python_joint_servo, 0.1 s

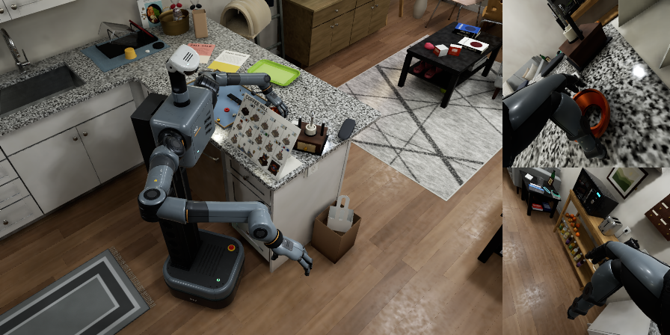R joints 52 93 -53 98 86 -51 20, 628 -446 314, 0 0 -100, 100 7 0, 96, tips 16 -13 122, 29 106 123, 6 107 124, -18 107 121. L joints -37 56 29 82 100 -58 -64, 267 665 40, 0 0 -100, -96 28 0, 96, tips 17 22 117, 30 -116 117, 6 -117 118, -19 -117 115. Torso joints 841. Base. Camera 739 -1152 1494, -23 66 -71, 95 30 -2
right.servo_j([0.913, 1.617, -0.920, 1.707, 1.501, -0.884, 0.342])
right.gripper.move(0.096)
right.move_thumb(0.016, -0.013, 0.122)
right.move_index(0.029, 0.106, 0.123)
right.move_middle(0.006, 0.107, 0.124)
right.move_ring(-0.018, 0.107, 0.121)
left.servo_j([-0.639, 0.978, 0.514, 1.425, 1.750, -1.006, -1.111])
left.gripper.move(0.096)
left.move_thumb(0.017, 0.022, 0.117)
left.move_index(0.030, -0.116, 0.117)
left.move_middle(0.006, -0.117, 0.118)
left.move_ring(-0.019, -0.117, 0.115)
torso.move(0.841)
base.move(0.000, 0.000, 0.000)

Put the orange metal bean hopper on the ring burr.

right.move_thumb(0.017, -0.012, 0.122)
right.move_index(0.029, 0.107, 0.123)
left.servo_j([-0.629, 0.972, 0.504, 1.414, 1.745, -1.001, -1.119])
left.move_thumb(0.017, 0.023, 0.116)
left.move_index(0.030, -0.117, 0.117)
left.move_middle(0.006, -0.117, 0.119)
base.move(0.000, 0.000, -0.001)
